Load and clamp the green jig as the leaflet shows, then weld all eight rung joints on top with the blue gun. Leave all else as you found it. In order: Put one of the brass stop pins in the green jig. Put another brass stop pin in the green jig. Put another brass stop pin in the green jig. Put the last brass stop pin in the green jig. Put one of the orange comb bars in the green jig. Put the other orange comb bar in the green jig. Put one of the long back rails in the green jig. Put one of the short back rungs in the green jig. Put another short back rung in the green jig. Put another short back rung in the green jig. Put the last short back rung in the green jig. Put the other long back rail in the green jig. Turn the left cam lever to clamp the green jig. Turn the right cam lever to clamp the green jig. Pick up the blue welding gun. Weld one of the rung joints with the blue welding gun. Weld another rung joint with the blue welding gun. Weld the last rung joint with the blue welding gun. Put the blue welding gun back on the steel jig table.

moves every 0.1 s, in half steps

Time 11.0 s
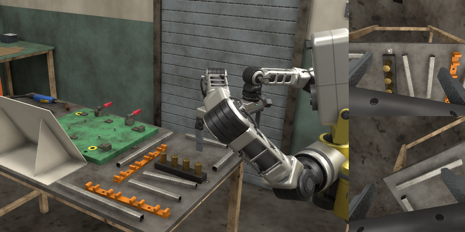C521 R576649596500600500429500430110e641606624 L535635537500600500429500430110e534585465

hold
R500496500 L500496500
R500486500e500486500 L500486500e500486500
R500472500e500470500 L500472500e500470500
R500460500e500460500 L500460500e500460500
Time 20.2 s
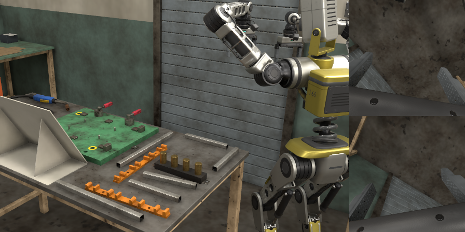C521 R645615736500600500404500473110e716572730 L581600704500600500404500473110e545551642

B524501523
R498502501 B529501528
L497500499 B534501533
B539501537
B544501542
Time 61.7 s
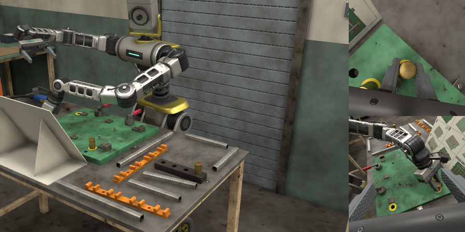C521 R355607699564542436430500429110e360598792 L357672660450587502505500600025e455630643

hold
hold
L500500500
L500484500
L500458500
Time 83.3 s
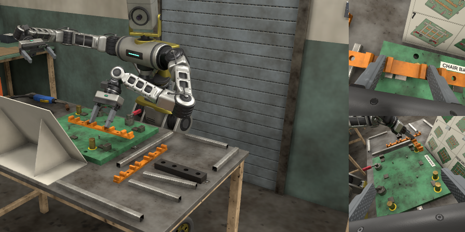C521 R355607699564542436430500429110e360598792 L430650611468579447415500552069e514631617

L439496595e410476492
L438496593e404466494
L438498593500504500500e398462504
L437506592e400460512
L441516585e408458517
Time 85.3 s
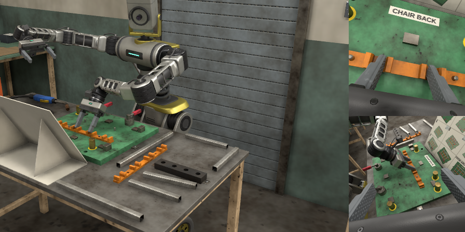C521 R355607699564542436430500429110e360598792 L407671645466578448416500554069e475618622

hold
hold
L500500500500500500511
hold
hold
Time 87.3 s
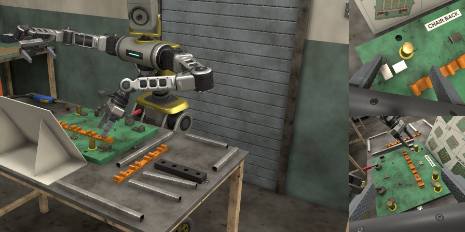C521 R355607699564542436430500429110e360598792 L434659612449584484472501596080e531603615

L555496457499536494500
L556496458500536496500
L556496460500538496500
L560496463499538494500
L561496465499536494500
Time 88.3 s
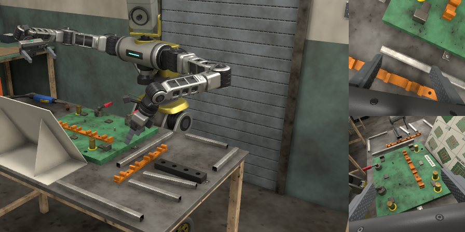C521 R355607699564542436430500429110e360598792 L467657592458589516539501592080e549603624

L550496474500528496500
L542498480498524496500
L529500486498516496500
hold
hold
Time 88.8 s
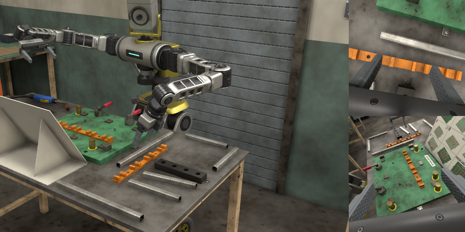C521 R355607699564542436430500429110e360598792 L475656588463590522552501585080e550603624

hold
hold
hold
L500522500
L500544500500502500500
L499558498
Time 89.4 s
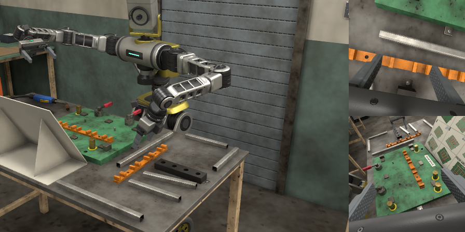C521 R355607699564542436430500429110e360598792 L475659589463590522552501585080e549604623

L499560498e491502491
L500556500
L500548500499500498500
L503540501
L502528499
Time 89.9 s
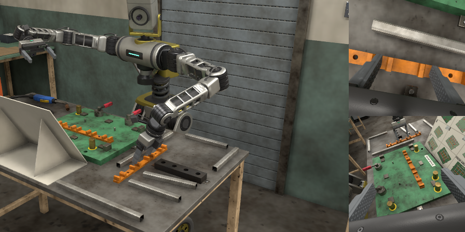C521 R355607699564542436430500429110e360598792 L475675588464591522553500585080e546605622

L500516500
hold
hold
L500500500500500500460
L500500500500500500460
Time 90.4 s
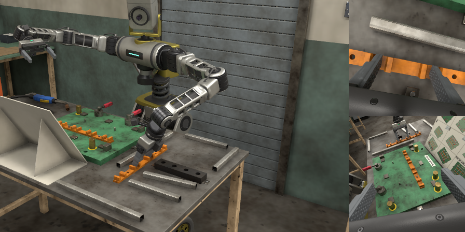C521 R355607699564542436430500429110e360598792 L475677588464591522553500585080e546606622

L500500500500500500460
L500500500500500500490
L500500500500500500490
L500500500500500500490
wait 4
L500470500
L496440502500498500500
L477420507499490503500
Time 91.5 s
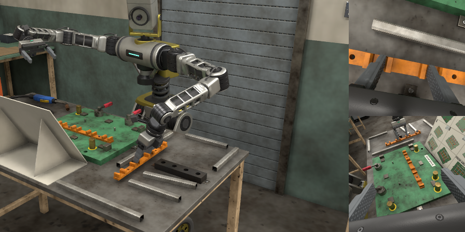C521 R355607699564542436430500429110e360598792 L475674588465591522553499585069e547605622

L460420514499480503500
L442446523501470502500
L432476530500464500500
L429494531500464500500
L429494531501464502500
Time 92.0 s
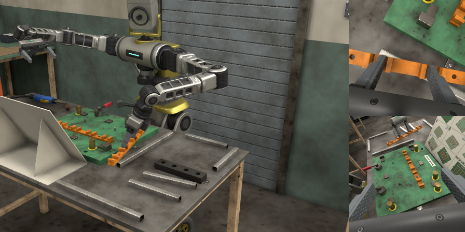C521 R355607699564542436430500429110e360598792 L461661594460591512529500596069e545603621

L432496534501464502500
L434496538501464502500e467494482
L439494544501464502500e461492483
L444494551500464500500e459492484
L449496557500462500500e457494483
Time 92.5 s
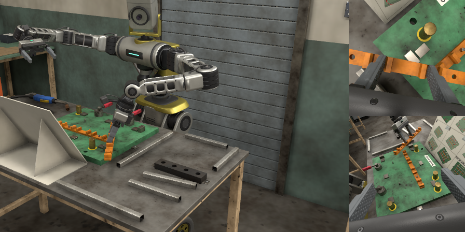C521 R355607699564542436430500429110e360598792 L441661606458591495490501600069e535602616

L452496562503462501500e452496483
L458496571503464501500e440498484
L463496577503466501500e436496486
L468496582501466502500e426498488
L471496589501464502500e412502491
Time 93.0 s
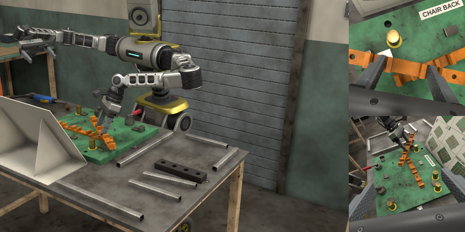C521 R355607699564542436430500429110e360598792 L430661625462591481456501590069e518601612

L474496596503464501500e399504497
L479498601503466501500e385504505
L480498602501464502500e375506517
L480498602501464502500e370508533
L483498594503468501500e381512543
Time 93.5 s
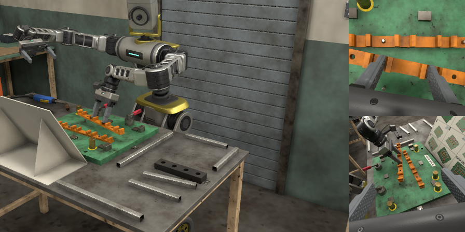C521 R355607699564542436430501429110e360598792 L423661652471590469427500568069e486603615

L486502582502472499500e400516545
L491508555500482500500e431514537
L495514531501490502500e463512524
L499510512
L500500504
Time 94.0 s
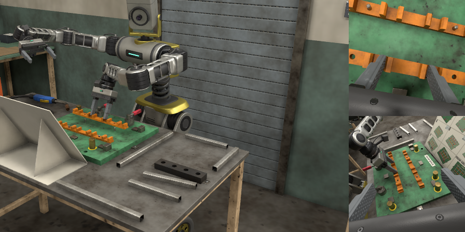C521 R355607699564542436430500429110e360598792 L421664666476591465417499556069e470607623

hold
L500496500500498500500
hold
hold
L501510502497500499500
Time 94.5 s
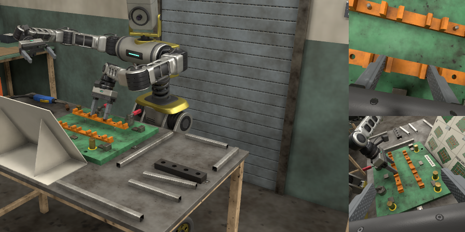C521 R355607699564542436430500429110e360598792 L421664666477591465417499555069e470607623

L501522502497498499500
L501524502
L501518502
L503516501
L501512502
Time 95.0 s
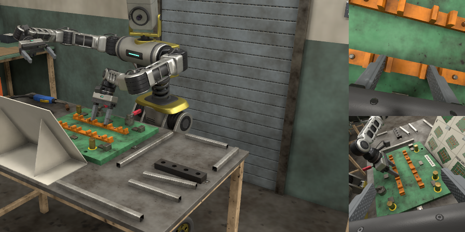C521 R355607699564542436430500429110e360598792 L421671666477591464416500554069e469610624

L501504502
hold
hold
L500502500500500500511
hold
hold
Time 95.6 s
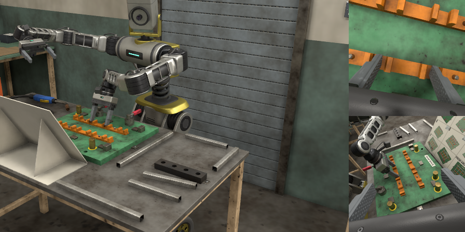C521 R355607699564542436430500429110e360598792 L421672666477590464416500554080e469611624

hold
L502486499
L501458497
L507444477502500499460
L521452441506500495460
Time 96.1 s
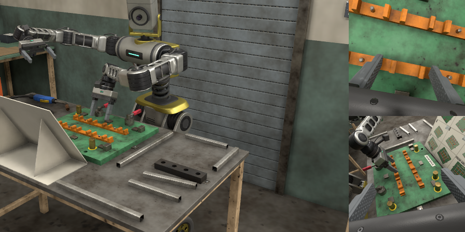C521 R355607699564542436430500429110e360598792 L422663662478591465416500555063e471607622

L530466413510500493460
L532478403512500492488
L538484402512500492500e607482469
Re499496498 L544484406512500492500e609482477
L557484414514500491500e609488488
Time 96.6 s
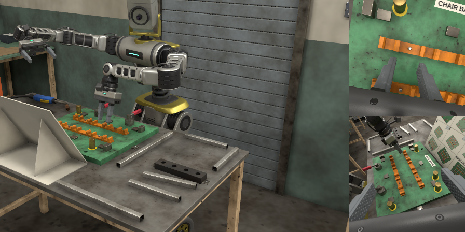C521 R355607699564542436430500429110e360597792 L433657636485596476416500555036e500601612

L572484424515500489500e608494495
Re500490500 L586480438515500489500e609492506
L594482451513500490500
L599484462513500490500
L603480469515500491500
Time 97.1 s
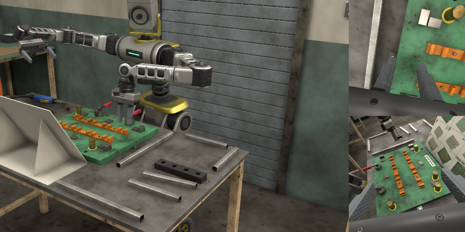C521 R355607699564542436430500429110e360596792 L458652622494599490416500555036e530600615

L598482478514500491500
L586486486511500490500
L569488492509502491500
L553490495506500495500
L534494497503500496500
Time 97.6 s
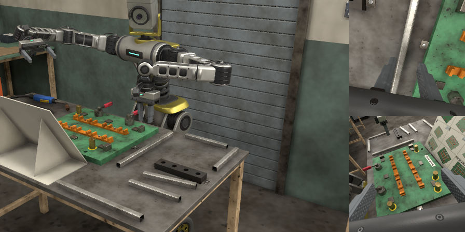C521 R355607699564542436430500429110e360596792 L478649619499600499417500555036e549600623

hold
L502500499502500499500
hold
hold
L500524500
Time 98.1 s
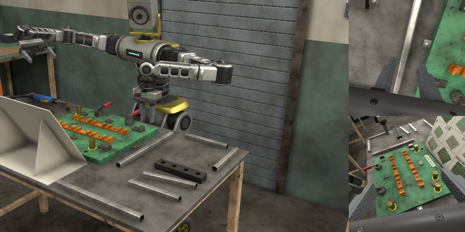C521 R355607699564542436430500429110e360596792 L479649619500600500417500555036e550600624

L500550500
L500570500
L500580500
L500578500
L498566501
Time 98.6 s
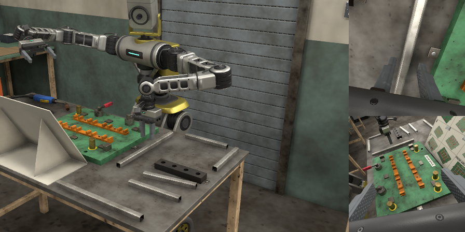C521 R355607699564542436430500429110e360596792 L479669619500600500417500555036e550604624

L500556500
L500550500
L500540500
L500530500
L500516500
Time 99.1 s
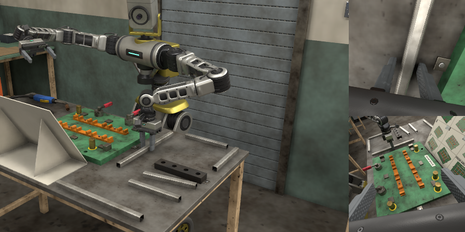C521 R355607699564542436430500429110e360596792 L479680619500600500417500555036e548606623

hold
hold
L500498500500500500464
hold
hold
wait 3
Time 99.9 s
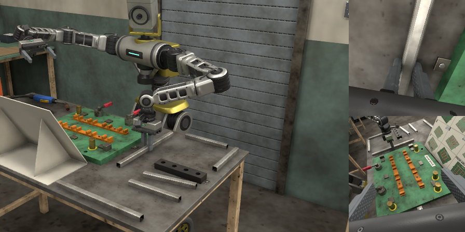C521 R355607699564542436430500429110e360596792 L479680619500600500417500555020e548606623

L500470500
L497438499
L489416501500504500500
L479410503500512500500
L460430508500524500500e465484477
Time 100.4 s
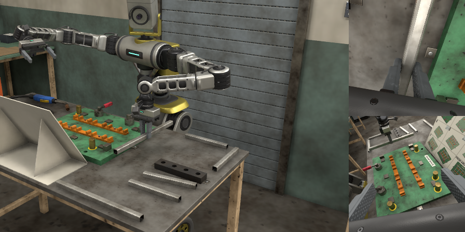C521 R355607699564542436430500429110e360596792 L476664619500600500419500559020e548604623

L442462512500532500500e443486467
L433484514500536500500e433494465
L433496514500538500500e431498471
L433498514500538500500e431498475
L433498512500538500500e430498478
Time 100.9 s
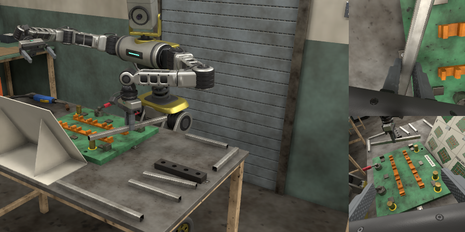C521 R355607699564542436430500429110e360597792 L459659622501600500444500583020e530602615

L434500511501538502500e432500483
L435500513501538502500e435500489
L433498514498538501500e434500491
L433498514498536501500e431498495
L433498514500536500500e435498498
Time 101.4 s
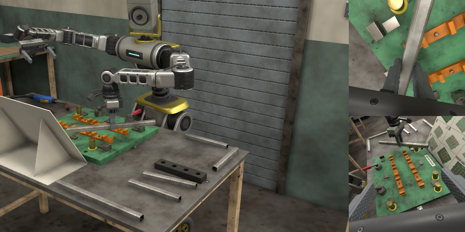C521 R355607699564542436429500429110e360597792 L442659626500600500474500597020e511602612

L435498513501538502500e435498502
L435498513501538502500
L433498512500538500500
L433498514498536501500
L433498514498536501500
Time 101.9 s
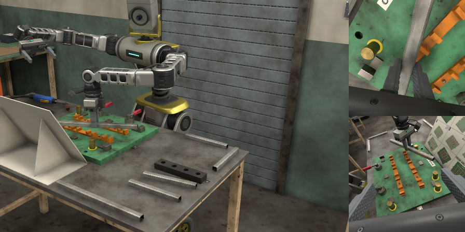C521 R355607699564542436429500429110e360597792 L422659629501600500513500599020e492602613

L435498513501538502500
L435498513501538502500
L435500513500536500500
L437504512500534500500
L451512510498526501500
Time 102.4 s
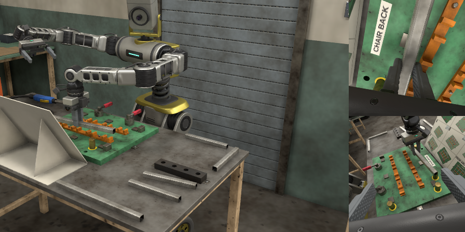C521 R355607699564542436430500429110e360597792 L406660632501600500544499590020e475603620

L471516505499518503500
L487510501
hold
hold
hold
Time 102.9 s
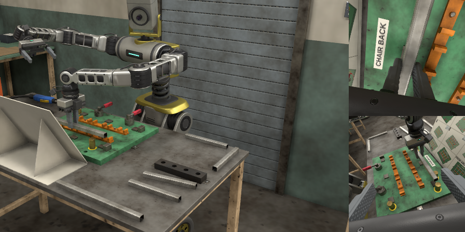C521 R355607699564542436430500429110e360597792 L400662633500600500554500584020e472604621

L501510502
L501524502
L501530502
L498526501
L498522501
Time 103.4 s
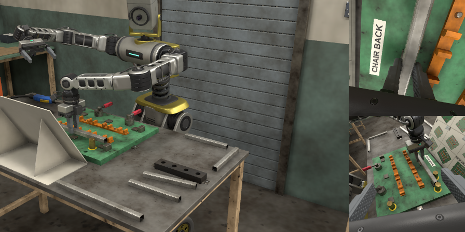C521 R355607699564542436430500429110e360597792 L400669634500600500554500584020e471607622

L499520498
L498518496
L499512498
L500506500
hold
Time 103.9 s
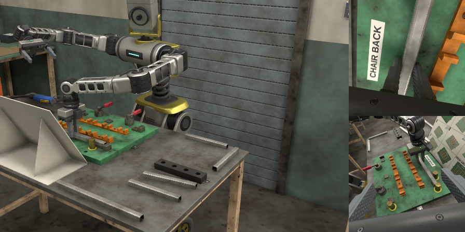C521 R355607699564542436430500429110e360597792 L400673633500600500554500584020e471609622

hold
L500500500502500499514
hold
hold
hold
L500486500
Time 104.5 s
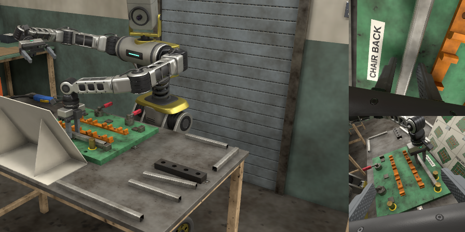C521 R355607699564542436430500429110e360597792 L400673633500600501554499584034e471609622

L502460499
L516446482497500499503
L543452455496500495500
L561466433496500491500
L571480425496500491500
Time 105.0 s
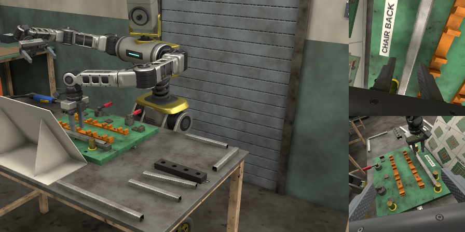C521 R355607699564542436430500429110e360597792 L408662625503600498554500584037e478603618

L573486421494500492500
L575488420493498490500
L573488421495498489500
L573488421495500489500
L573488421494500492500e550486490
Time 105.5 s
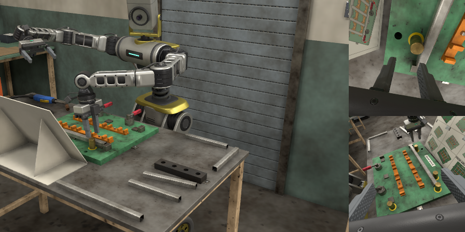C521 R355607699564542436430500429110e360597792 L428658603512599493554500584037e494600613

L574488423494500492500e549486492
L573488421493500490500e547488496
L573488421495498489500
L573488421496498491500
L573488421494500492500
